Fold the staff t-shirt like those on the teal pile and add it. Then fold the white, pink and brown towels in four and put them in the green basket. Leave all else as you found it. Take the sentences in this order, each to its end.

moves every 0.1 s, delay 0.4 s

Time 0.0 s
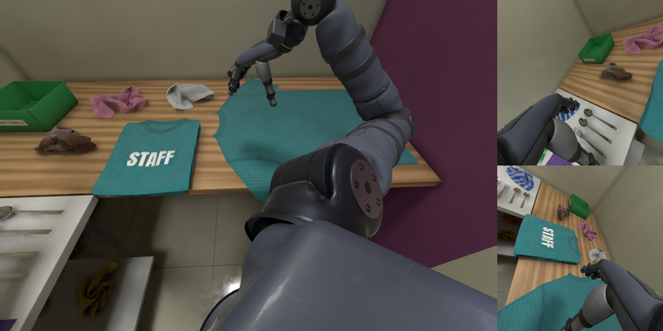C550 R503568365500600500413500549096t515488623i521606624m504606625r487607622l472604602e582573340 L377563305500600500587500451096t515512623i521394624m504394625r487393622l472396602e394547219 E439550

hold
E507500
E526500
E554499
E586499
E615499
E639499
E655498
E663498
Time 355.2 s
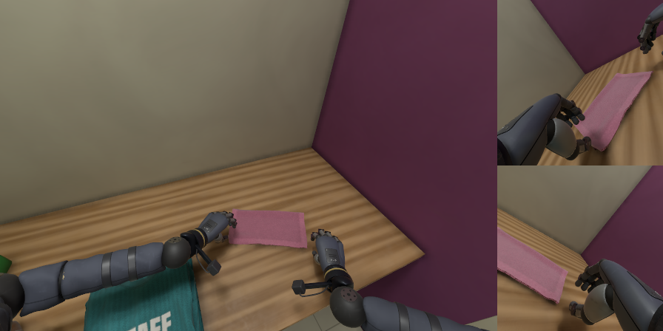C542 R557656328504587549510451587028t515525624i521569626m504569625r487569622l472571609e624604249 L484655342524592531448539425031t515476624i521430625m504430625r487430622l472428609e388599279 E500541

R523476497494501501500 L510487505495511505500
R523477497494501501500 L511489505495510505500
R523477498494501501500 L511489505495509505500
R522478498495501501500 L511490504496509504500
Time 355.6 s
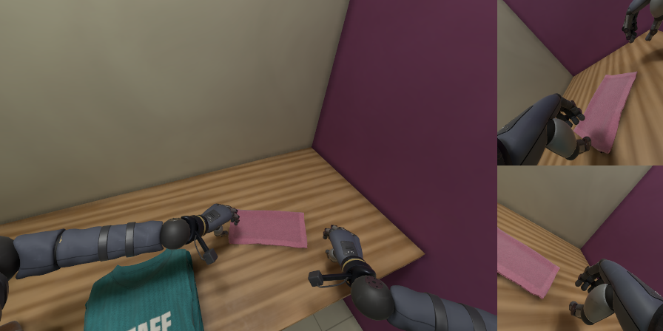C542 R565645325505592538510461592028t515525624i521569626m504568625r487569622l472571609e631591248 L486649343519596521432528433031t515476624i521430625m504430625r487430622l472428609e388585290 E500541

R520479499496501500500 L510492504496508503500
R518482499496501500500 L509493504497507503500
R516485499496501500500 L507493504497506503500
R509491499 L504496502
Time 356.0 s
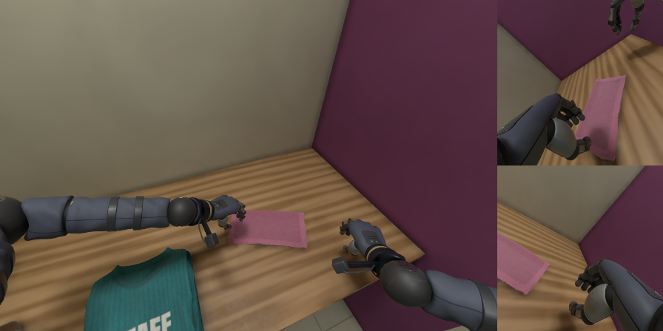C542 R575635324504595531512469594028t515525624i521569626m504568625r487569622l472571609e637575245 L491644345515598513421519442031t515476624i521430625m504430625r487430622l472428609e394571300 E500541

hold
hold
hold
hold
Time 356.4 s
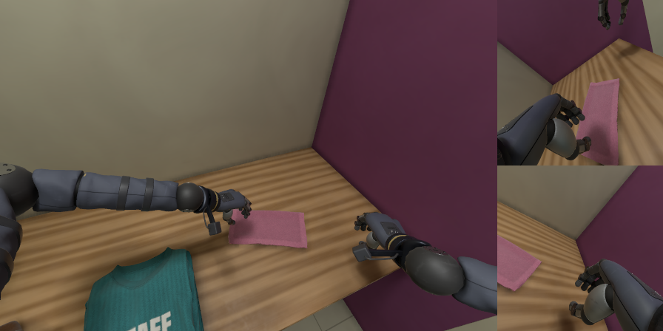C542 R581629323504597526513474596028t515525624i521569626m504569625r487569622l472571609e639564242 L493641346512599508416514448031t515476624i521430625m504430625r487430622l472428609e400561306 E500541

hold
R501501500
R501501500
hold
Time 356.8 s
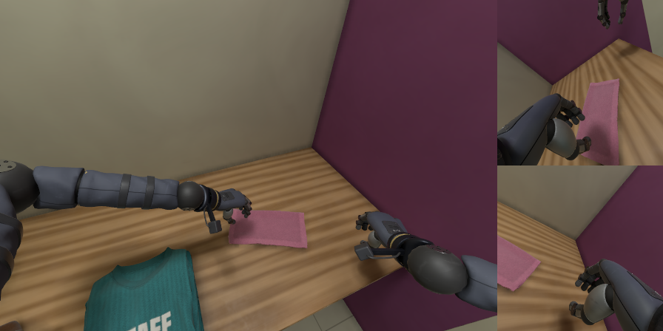C542 R581629323504597526513474596028t515525624i521569626m504568625r487569622l472571609e639564242 L493641346512599508416514448031t515476624i521430625m504430625r487430622l472428609e400561306 E500541

hold
L506502502500503501500t500506500i500494500m500494500r500494500l501494500
L513504505500506501500
L518505508499509502500
L519507509499510502500m500499500
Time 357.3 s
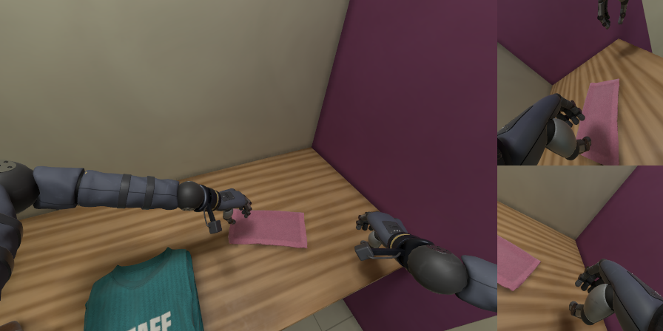C542 R582629323504597526513474596028t515525624i521569626m504569625r487569622l472571609e639564242 L493641346512599508416514448031t515476624i521430625m504430625r487430622l472428609e400561306 E500541

L516506509500509502500e538475515
L511506507500507502500e527488509
L510505506500506501500e513507505
L510506505500506501500e499525501
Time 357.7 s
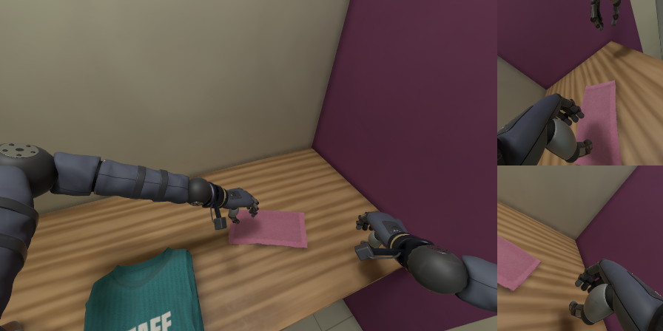C542 R582629323504597526513474596028t515525624i521569626m504569625r487569622l472571609e639564242 L500644349510599505410511458042t515482624i521425625m504424625r487424622l473422609e413552312 E500541

L512510506499508501500e496542499
L516515509499512502500e504548499
L519519511499515503500e517546500
L520522510500516503500
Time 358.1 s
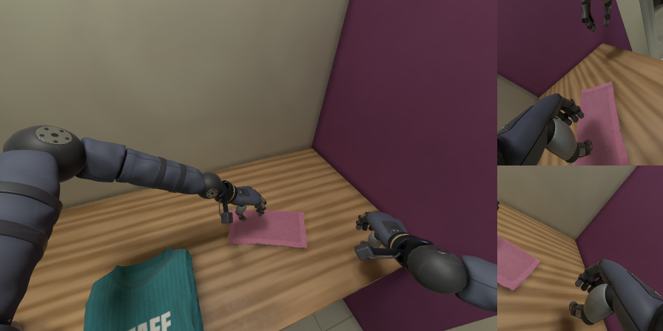C541 R582629323504597526513474596028t515525624i521569626m504569625r487569622l472571609e639564242 L505646352508600504406509467042t515482624i521424625m504425625r487424622l473422609e419554315 E500541

L519522509500514503500
L516523507500512503500
L512524506500511502500
L510525505500509502500
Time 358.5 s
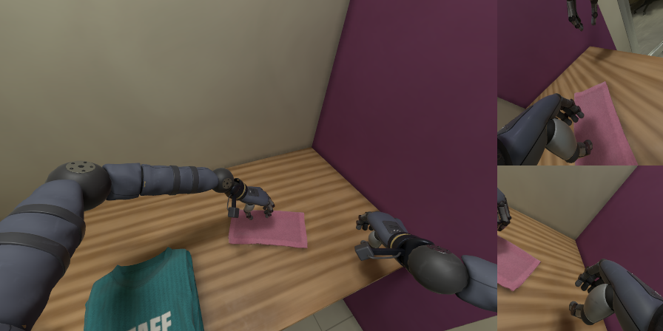C542 R582629323504597526513474596028t515525624i521569626m504569625r487569622l472571609e639564242 L512653355505600501401505486042t515482624i521424625m504425625r487424622l473422609e426574315 E500541

L508524504501507501500
L506521503501506501500
L504516502501504501500
hold
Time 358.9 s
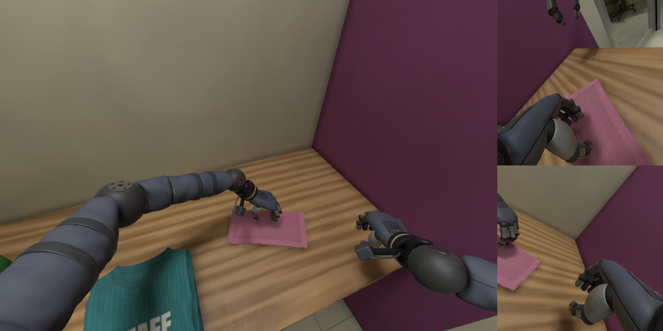C542 R582629323504597526513474596028t515525624i521569626m504569625r487569622l472571609e639564242 L518663358501600500400501502042t515482624i521424625m504425625r487424622l473422609e439585314 E500541

hold
hold
hold
hold
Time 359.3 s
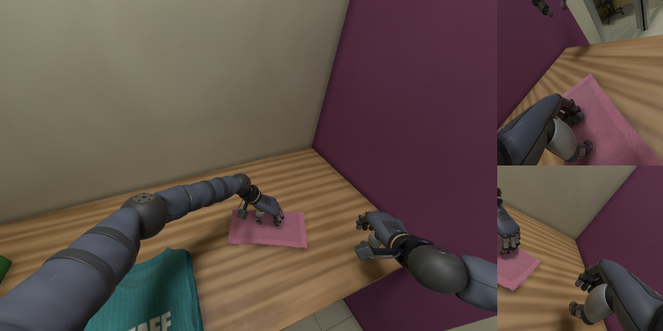C542 R581629323504597526513474596028t515525624i521569626m504569625r487569622l472571609e639564242 L520670359500600500400500509042t515482624i521424625m504425625r487424622l473422609e446590312 E500541

L499501501
hold
hold
hold
L500502500
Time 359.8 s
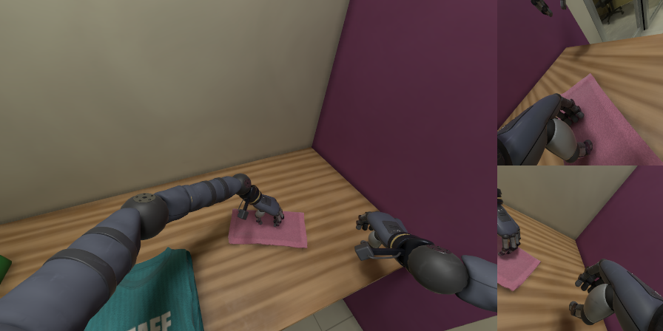C542 R582629323504597526513474596028t515525624i521569626m504569625r487569622l472571609e639564242 L520670359500600501400500509042t515482624i521424625m504425625r487424622l473422609e446590312 E500541

L500506500
L500509500
L500507499
L500505499
hold
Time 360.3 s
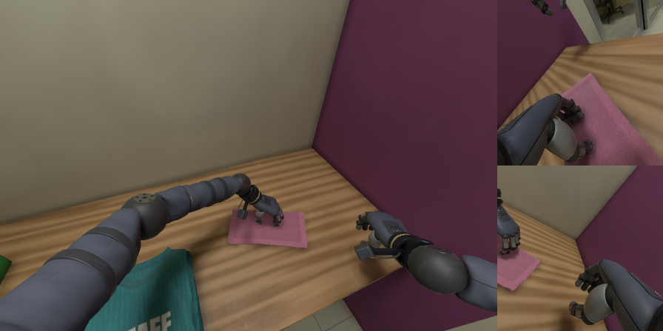C541 R582629323504597526513474596028t515525624i521569626m504568625r487569622l472571609e639564242 L520670359500600501400500508042t515482624i521424625m504425625r487424622l473422609e447591312 E500541

hold
L499504500
L499505500m500498500
Lt501499500
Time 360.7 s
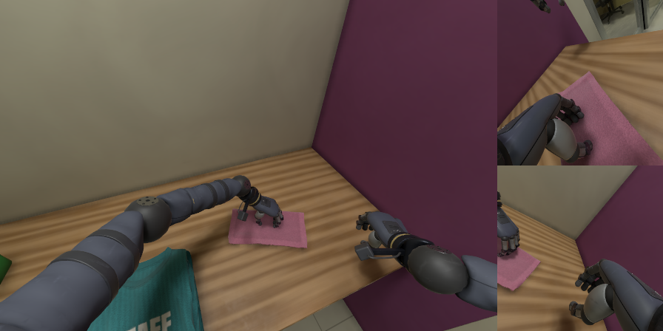C541 R582629323504597526513474596028t515525624i521569626m504569625r487569622l472571609e639564242 L520672360501600501400501508042t515482624i521425625m504426625r487424622l473422609e448592312 E500541

Lm500498501
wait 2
R500501501 Lt500495500i500504500m500504500r500506500l500504500
hold
Li500505500m500504500r500506500l500504500
Lt500496500i500505500m500504500r500506500l500504500
Lt500496500i500505500m500504500r500506500l500504500
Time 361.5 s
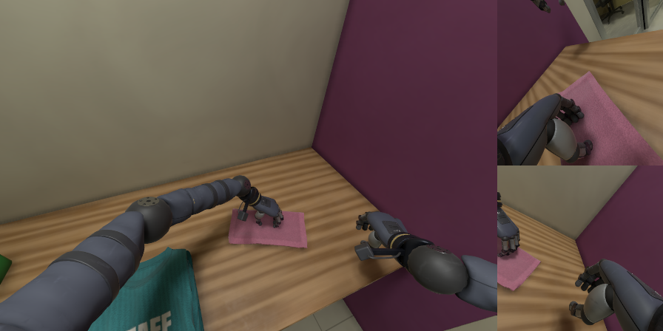C541 R582629323504597526513474596028t515525624i521569626m504569625r487569622l472571609e639564242 L520672360501600501400501508042t515482624i521425625m504425625r487425622l473422609e448592312 E500541

Lt500496500i500505500m500504500r500506500l500504500
Lt500495500i500505500m500504500r500506500l500505500
Lt500495500i500505500m500504501r500506500l500505500
Lt500495500i500506500m500504501r500506500l500505500
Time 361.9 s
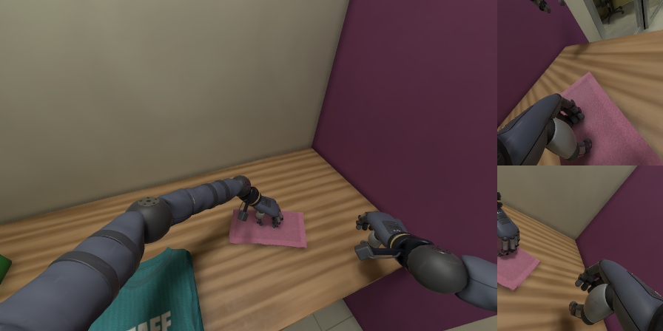C541 R581629324504597526513474596028t515525624i521569626m504569625r487569622l472571609e639564242 L520672360501600501400501508034t515479624i521429625m504430625r487433622l473428609e448592312 E500541

Lt500494500i500506500m500504500r500506499l500505500
Lt500494500i500506500m500505500r500506499l500505500
L498505500t500493500i500507500m500505500r500506500l500505500
Lt501493499i500507499m500505500r500505500l500506500
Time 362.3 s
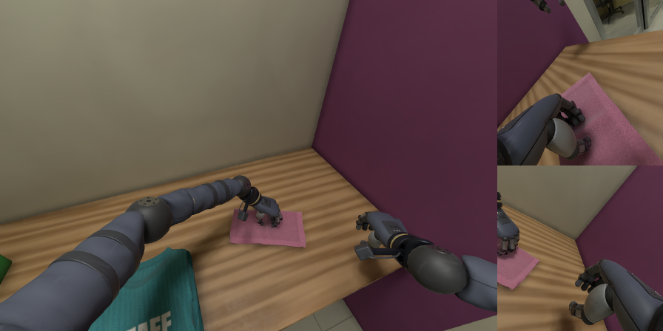C541 R581629324504597526513474596028t515525624i521569626m504569625r487569622l472571609e639564242 L520672360501600501400501508027t515476625i521434626m504434625r487440622l473434609e448592312 E500541

Lt501492499i500508499m500505500r500505500l500506500
Lt501492499i500507499m500505500r500505500l500506500
Lt500497500i500506500m500505500l500506500
Lt500498499i500503499m500505500l500506500
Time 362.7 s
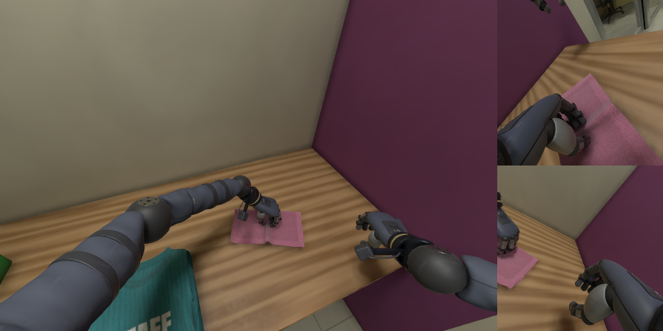C541 R582629324504597526513474596028t515525624i521569626m504568625r487569622l472571609e639564242 L520672360501600501400501508018t514472625i521439626m504439625r487446622l473439609e448592312 E500541

L498505499i500501499m500506500
Lm500506499
L497505500t501494499i500502499m500502499
Lt502479494i499509497m500505497r500499500
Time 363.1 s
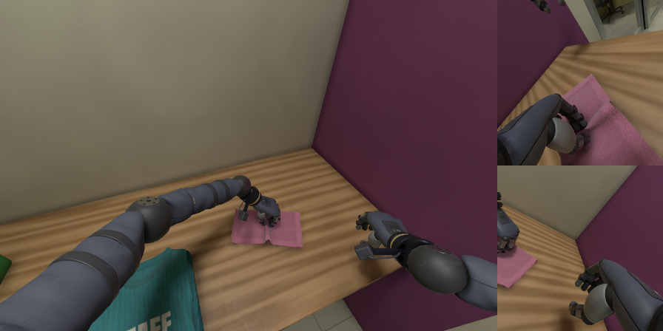C541 R581629324504597526513474596028t515525624i521569626m504569625r487569622l472571609e639564242 L520672360501600501400501508011t515470625i521445626m504444626r487452622l472447610e448592312 E500541

Lt504465487i499517493m501508495
Lt506457479i498522490m501512494
Li498522489r500501500
Lm501513493
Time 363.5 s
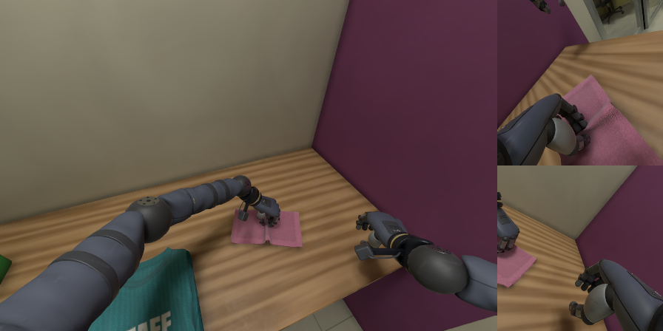C541 R581629324504597526513474596028t515525624i521569626m504568625r487569622l472571609e639564242 L520672360501600501400501509009t514470625i521446625m504446626r487453622l472451610e448592312 E500541

Lt506461479i497523489m501514493
Lt506461479
L498506500
Lt506460479i498523489m502514494
L498505500
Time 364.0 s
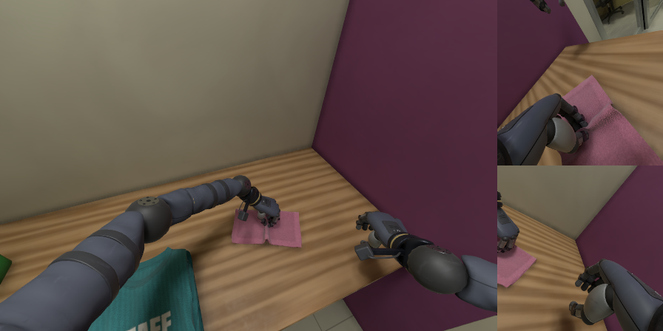C541 R582629324504597526513474596028t515525624i521569626m504568625r487569622l472571609e639564242 L520672360501600501400501508003t515465624i521447625m504446626r487451622l472451610e448592312 E500541

Lt506459479i498523489
Li498524488m504514493
Lt507458478
hold
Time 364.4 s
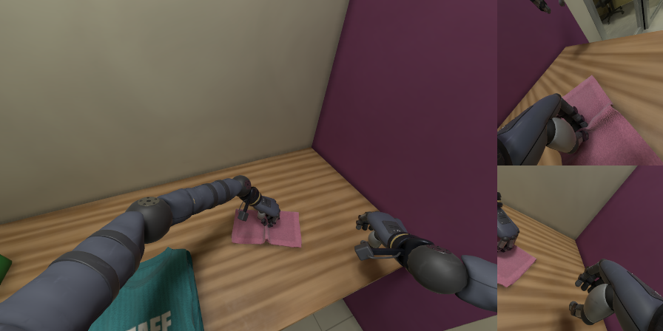C541 R582629324504596526513474596028t515525624i521569626m504569625r487569622l472571609e639564242 L520672360501600501400501509003t514465624i521448626m502447626r487452622l472451610e448592312 E500541

Li498524488m504514493
hold
hold
hold
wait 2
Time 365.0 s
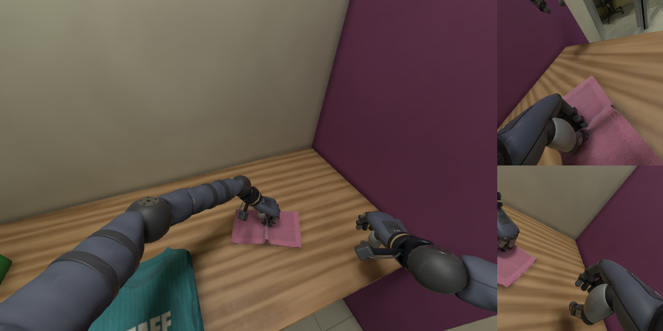C541 R581629324504597526513474596028t515525624i521569626m504568625r487569622l472571609e639564242 L520672360501600501400501508002t515465625i521448626m503447626r487452622l472451610e448592312 E500541

L498505499
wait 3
L499498500
L498495499
L497491499499501501500
L498486499
L499481499
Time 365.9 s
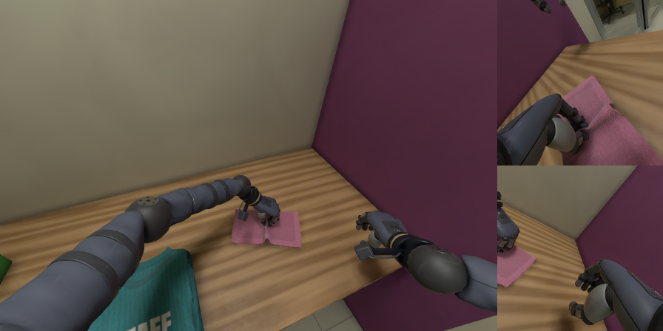C541 R581629323504597526513474596028t515525624i521569626m504569625r487569622l472571609e639564242 L520671360501600501400501508002t515465625i521448626m505447626r487452622l472451610e448591312 E500541

L499480499
L500481500499500501500
L500483500
L500485500
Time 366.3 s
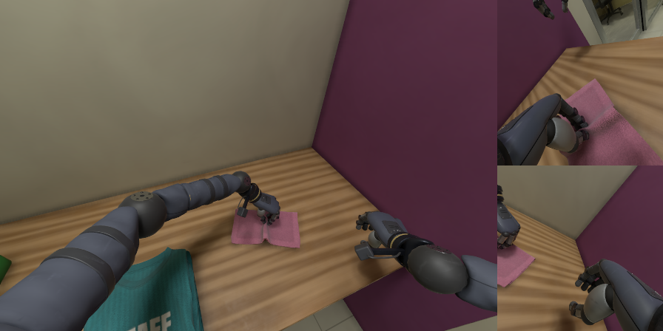C542 R581629323504597526513474596028t515525624i521569626m504569625r487569622l472571609e639564242 L520666359500600500400500509002t515465625i521448626m506447627r487452622l472451610e444588313 E500541

L500489499e496491503
L500494499e498492502
L499498500
hold
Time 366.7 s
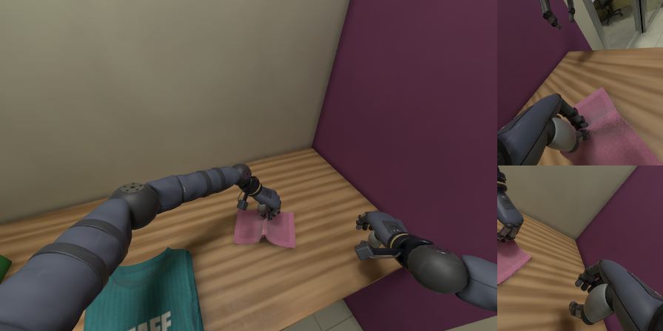C542 R581629323504597526513474596028t515525624i521569626m504569625r487569622l472571609e639564242 L519658359499600499400499509002t515465625i521448626m506447627r487453622l472451610e441583315 E500541

hold
hold
L501491500
L501481500
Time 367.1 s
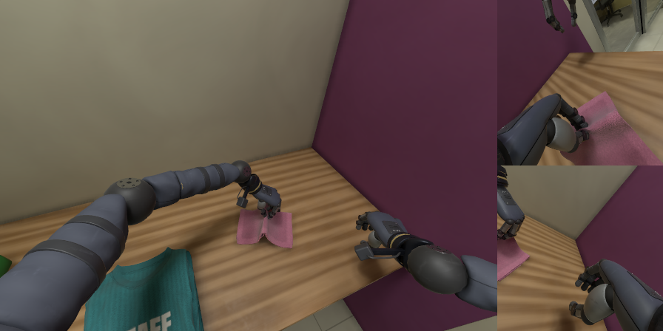C542 R582629323504597526513474596028t515525624i521569626m504569625r487569622l472571609e639564242 L519656359499600499400499509002t515465625i521448626m506447627r487453622l472451610e441581315 E500541

L501473501
L501470500
L501466500501500499500
L500465500e491478504
L498465500500498500500e492475504
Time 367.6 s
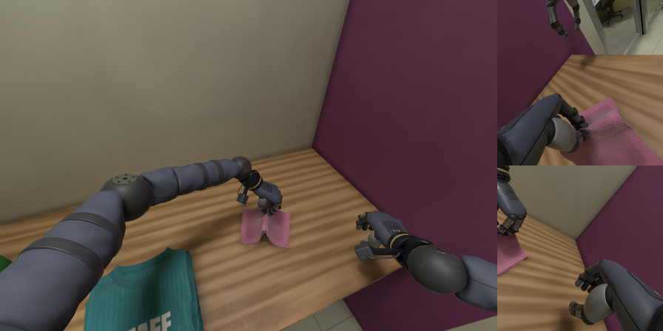C542 R581629323504597526513474596028t515525624i521569626m504568625r487569622l472571609e639564242 L520649359499600499400499509002t515465625i521448626m506447627r487453622l472451610e439577316 E500541

L497466501500495500500e491476503
L495468502500492500500e486478500
L492470503500491500500e485479499
L488472504499491500500e486479499
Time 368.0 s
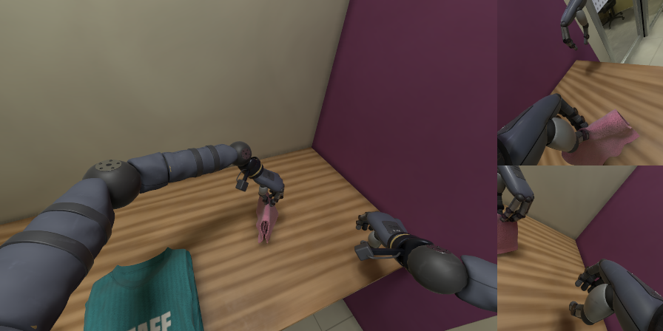C542 R581629323504597526513474596028t515525624i521569626m504568625r487569622l472571609e639564242 L520634359500600500400500508002t515465625i521448626m506447627r487453622l472451610e435568318 E500541

L487475505499492500500
L486479505500493500500
L487483505500493500500t506458478
L488486504500494500500
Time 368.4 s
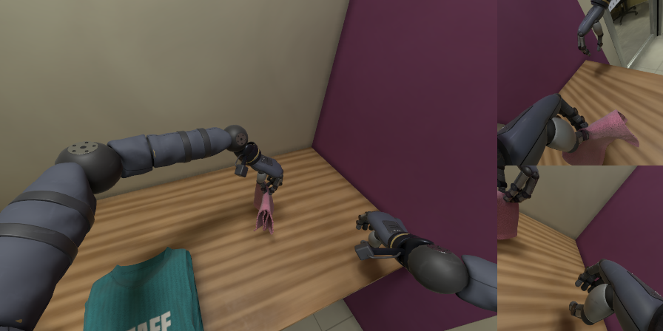C542 R581629323504597526513474596028t515525624i521569626m504569625r487569622l472571609e639564242 L517620361500600500400500495002t515465625i521449626m506447627r487453622l472451610e429558317 E500541

L490490503500495500500m499516492
L494495502
hold
hold
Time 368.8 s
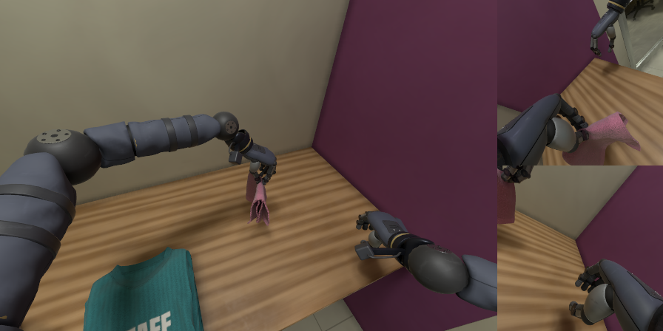C542 R582629323504597526513474596028t515525624i521569626m504569625r487569622l472571609e639564242 L512613362500600500401500486002t514465625i521449626m506447627r487453622l472451610e424554316 E500541

hold
hold
hold
hold
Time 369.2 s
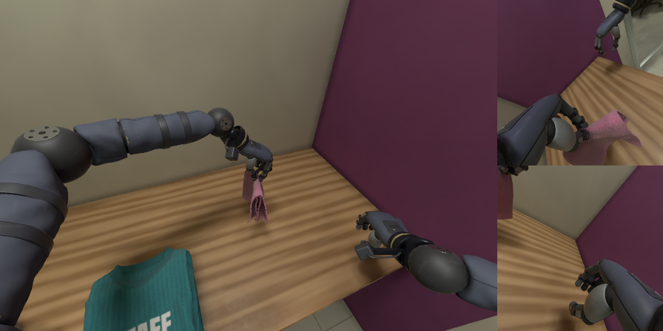C542 R582629323504597526513474596028t515525624i521569626m504568625r487569622l472571609e639564242 L510611363500600500401500483002t515465625i521449626m508447627r487453622l472451610e422552316 E500541

L500500500
hold
hold
hold
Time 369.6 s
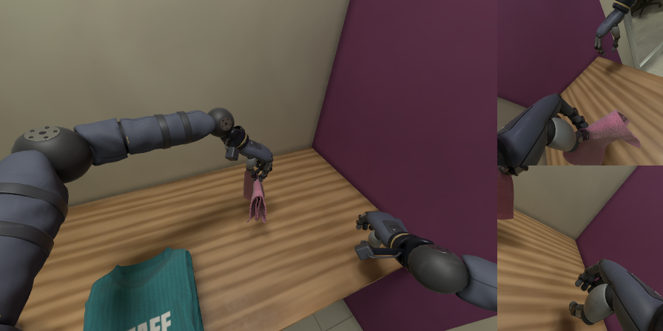C542 R582629323504597526513474596028t515525624i521569626m504569625r487569622l472571609e639564242 L510611363500600500401500483002t515465625i521449626m508447627r487453622l472451610e422552316 E500541

hold
hold
hold
hold
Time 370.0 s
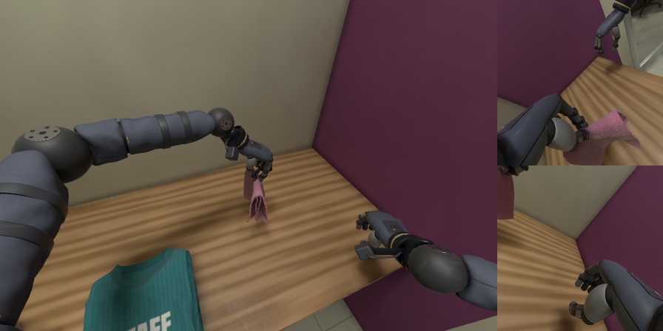C542 R581629323504597526513474596028t515525624i521569626m504569625r487569622l472571609e639564242 L510611363500600500401500483002t515465625i521449626m508447627r487453622l472451610e422552316 E500541

hold
hold
hold
hold
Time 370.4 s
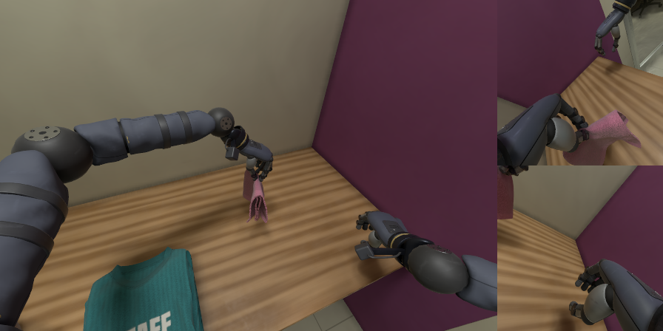C542 R581629323504597526513474596028t515525624i521569626m504568625r487569622l472571609e639564242 L510611363500600500401500483002t515465625i521449626m508447627r487453622l472451610e422552316 E500541

hold
hold
hold
hold
hold
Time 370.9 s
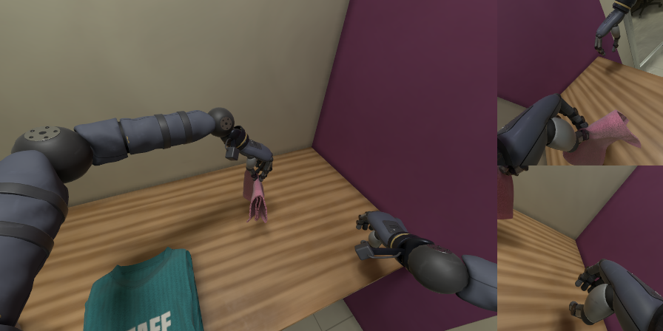C542 R582629323504597526513474596028t515525624i521569626m504569625r487569622l472571609e639564242 L510611363500600500401500483002t515465625i521449626m508447627r487453622l472451610e422552316 E500541

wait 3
L493498499500497500500
L486496499500495501500
L481495499500493501500e484490494
L480495499500493500500e483489493
L479495498500492500500e482489492
L479494498499492501500e482490491
L477494498499491501500e480489489
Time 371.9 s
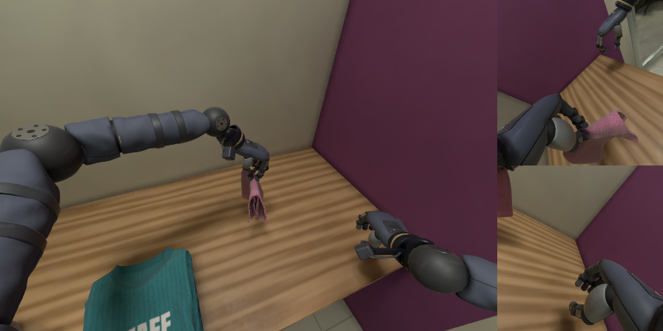C542 R582629323504597526513474596028t515525624i521569626m504569625r487569622l472571609e639564242 L505610363499600500403499477002t515465625i521449626m508447627r487452622l472451610e417550314 E500541

L476494498500491500500e481488489
L474494498500490500500
L473493498499489501500
L472493498499489501500
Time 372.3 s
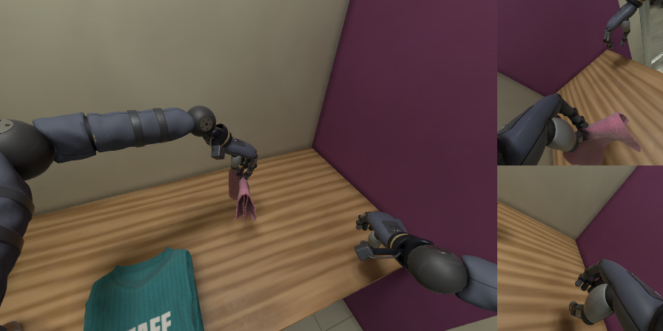C542 R581629323504597526513474596028t515525624i521569626m504569625r487569622l472571609e639564242 L495607362499600499406499465002t514465625i521449626m508447627r487452622l472451610e409545310 E500541

L471493497500489501500
L470493496500489501500
L469493496499488501500e480490482
L467494496499487501500e480489480
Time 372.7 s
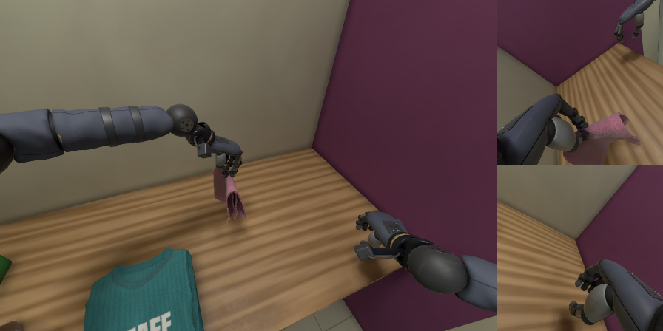C542 R582629323504597526513474596028t515525624i521569626m504568625r487569622l472571609e639564242 L484605361499600499413498451002t514465625i521449626m508447627r487452622l472451610e401541304 E500541

L467494495500487501500e480492479
L466494494500487501500e480496479
L465494493499486501500e480494477
L465495493499486501500
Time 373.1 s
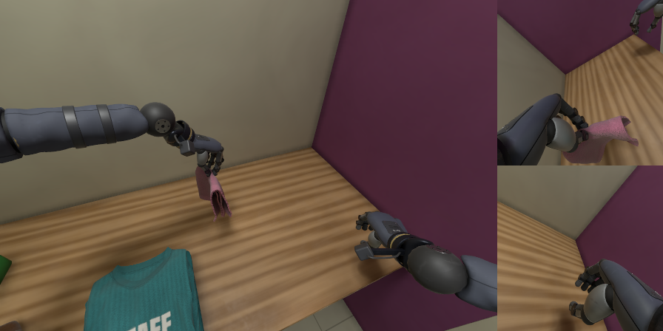C541 R582629323504597526513474596028t515525624i521569626m504569625r487569622l472571609e639564242 L471602360498600498423497436002t513465625i521449626m508447627r487452622l472451610e392537297 E500541

L464497492499485501500
L463497491499485500500
L462496491499484500500
L461497491499484501500e483503474
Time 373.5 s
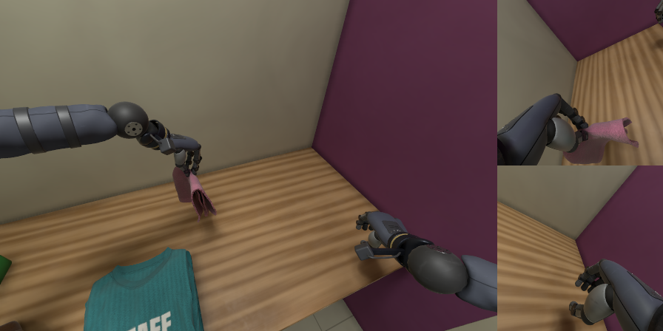C541 R582629323504597526513474596028t515525624i521569626m504569625r487569622l472571609e639564242 L456599357498600497438496422002t513465625i521450626m508447627r487451623l472451610e383535287 E500541

L461497490499484501500e484504473
L461497490499483500500e485507473
L460497490499483500500
L459497489499483501500
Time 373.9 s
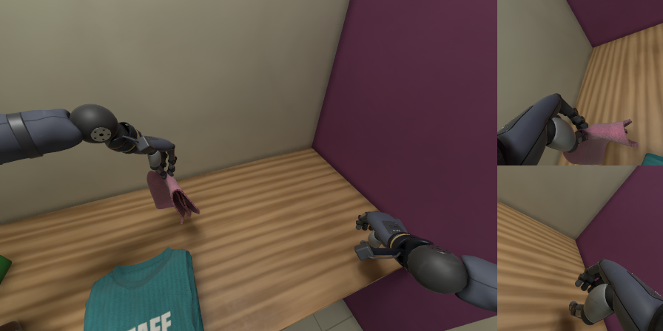C542 R582629323504597526513474596028t515525624i521569626m504569625r487569622l472571609e639564242 L439597353499600496458495409002t512465625i521450625m508446627r487451623l472451610e375537276 E500541

L459497489499483501500
L459497489499483501500
L458498488499483501500
L458498487499482500500
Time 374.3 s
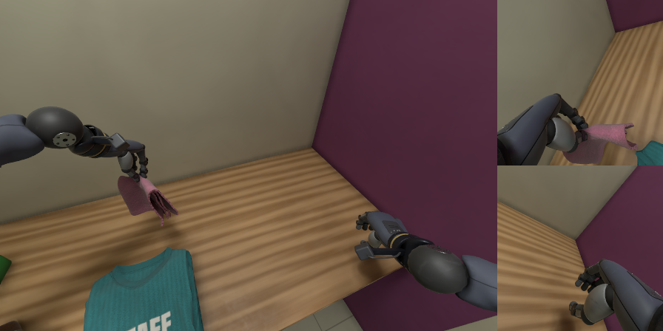C542 R581629323504597526513474596028t515525624i521569626m504569625r487569622l472571609e639564242 L422596349500600494482494402001t511465624i521450625m509446627r487451623l472451610e368541264 E500541

L458498487499482500500
L458498487498482501500r502508496
L459499486498482501500
L459499486499482500500t510458478
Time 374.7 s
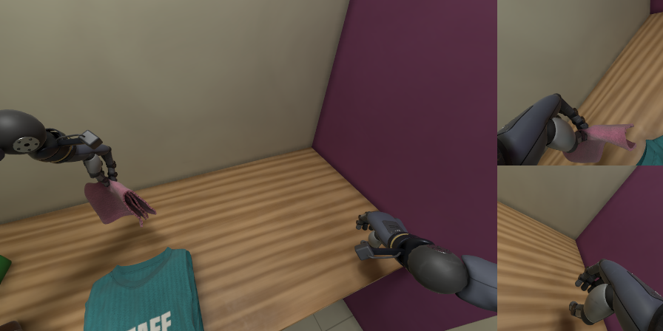C542 R582629323504597526513474596028t515525624i521569626m504569625r487569622l472571609e639564242 L404595343501600493508493401001t511465624i521451625m509446627r486450623l472451610e364548252 E500541

L459499485499482500500
L460499484499482501500
L460499484499483501500
L461499484500482500500
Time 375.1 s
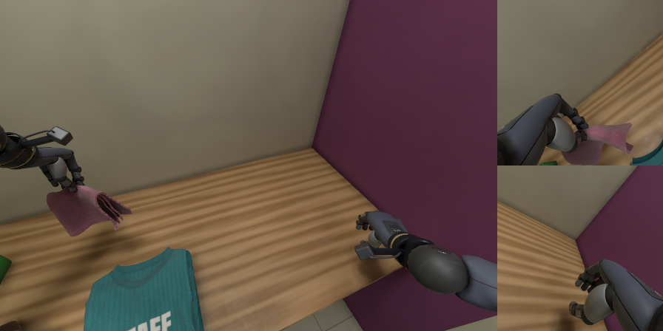C542 R582629323504597526513474596028t515525624i521569626m504568625r487569622l472571609e639564242 L388594338503600492531492405001t510465624i521451625m509446627r487452622l472451610e363553246 E500541

L462500483500482500500
L462500483499482500500
L462499484499483500500
L463499484500483500500
